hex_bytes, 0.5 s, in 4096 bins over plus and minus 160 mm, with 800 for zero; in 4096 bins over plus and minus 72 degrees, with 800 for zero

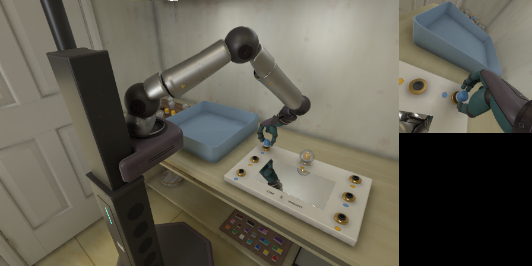R 281 532 831, 1 100 0, -58 0 82, 32, tips 15 23 125, 24 70 125, 6 70 125, -10 41 66, -21 39 60. Base. Camera 606, -3 49 87, 100 5 0

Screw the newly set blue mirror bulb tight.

8098088007FD8081F6A8F800800800800800800800800800800800800800800800800800800
